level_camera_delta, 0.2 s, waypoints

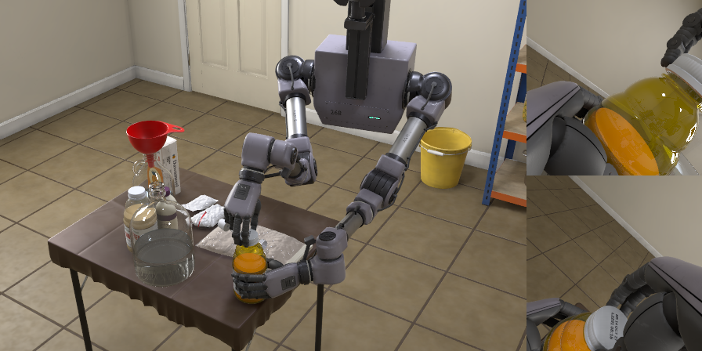R -46 951 1344, 0 100 0, -39 0 -92, 42, tips 15 18 125, 23 76 126, 5 74 126, -11 40 66, -27 37 59. L -54 1064 1348, -85 14 51, 52 0 86, 81, tips 16 8 124, 24 -90 126, 5 -87 128, -15 -89 122, -37 -91 108. Base. Camera 1146, 0 50 87, 100 1 0

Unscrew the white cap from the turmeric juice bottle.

R500500500500498500484t501514497i500494498m500495497r500500497l500500498 L501501499501500500485t499464503i503514500m501525494r500503500l485504498 B500500500
